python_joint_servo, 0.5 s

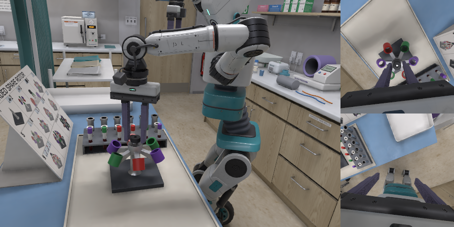R joints 146 1 -96 78 -34 98 -102, 299 58 351, 0 0 -100, 0 -100 0, 128. L joints 30 123 -41 98 117 -81 80, 265 600 141, -1 1 -100, 100 8 -1, 38. Torso joints 331. Base. Camera 13 1221 486, 22 -90 -37, -96 -26 6
right.servo_j([2.548, 0.022, -1.670, 1.357, -0.600, 1.711, -1.786])
right.gripper.move(0.128)
left.servo_j([0.531, 2.151, -0.724, 1.710, 2.042, -1.412, 1.400])
left.gripper.move(0.038)
torso.move(0.331)
base.move(0.000, 0.000, 0.000)

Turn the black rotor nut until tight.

right.servo_j([2.547, 0.024, -1.671, 1.359, -0.600, 1.709, -1.786])
left.servo_j([0.362, 2.261, -0.723, 1.706, 2.192, -1.283, 2.354])
